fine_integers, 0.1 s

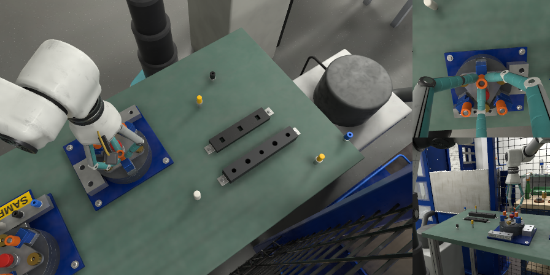R 309 -497 129, 0 1 -100, -86 -51 0, 14, tips 0 -12 199, 12 6 199, -12 7 198. Base. Camera 593 -598 742, -21 35 -91, 86 51 -1
30853,-49699,12870,-27228,15607,101,1361,0,-1203,19890,1168,647,19901,-1219,736,19828,0,0,0

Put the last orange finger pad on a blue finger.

30900,-49711,12416,-27224,15594,71,0,0,-276,19587,-330,-28,19320,173,27,19340,-1,0,1
